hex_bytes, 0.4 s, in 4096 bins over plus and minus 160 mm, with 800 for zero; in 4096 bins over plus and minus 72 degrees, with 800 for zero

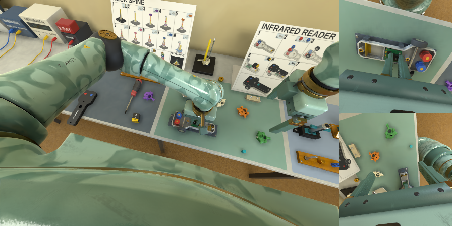R 321 356 181, 0 100 -1, -26 -1 -96, 110. L 110 522 219, 0 100 1, -96 0 28, 13. Base. Camera 1362, 0 89 45, 100 0 0

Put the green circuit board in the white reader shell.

8008008008008008000008068088047FF801804C3E800800800
